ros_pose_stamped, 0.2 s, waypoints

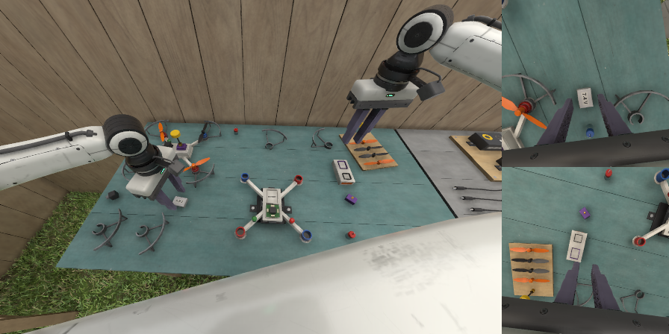R 430 -396 163, 0 0 -100, 18 98 0, 25. L 422 156 39, 0 0 -100, -91 42 0, 50. Base. Camera 142 -17 514, 58 -14 -80, -23 -97 0
right_pose: {position: {x: 0.4297, y: -0.3956, z: 0.1626}, orientation: {x: -0.091, y: -0.996, z: 0.001, w: 0.000}}
right_gripper: {position: 0.0246}
left_pose: {position: {x: 0.4219, y: 0.1564, z: 0.0394}, orientation: {x: -0.539, y: 0.843, z: 0.001, w: 0.000}}
left_gripper: {position: 0.0503}
base: {forward: 0.0000, left: 0.0000, turn_left: 0.000}

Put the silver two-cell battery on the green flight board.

right_pose: {position: {x: 0.4297, y: -0.3955, z: 0.1627}, orientation: {x: -0.091, y: -0.996, z: 0.001, w: 0.000}}
left_pose: {position: {x: 0.4216, y: 0.1566, z: 0.0253}, orientation: {x: -0.539, y: 0.843, z: 0.000, w: 0.000}}
base: {forward: -0.0001, left: 0.0000, turn_left: 0.000}
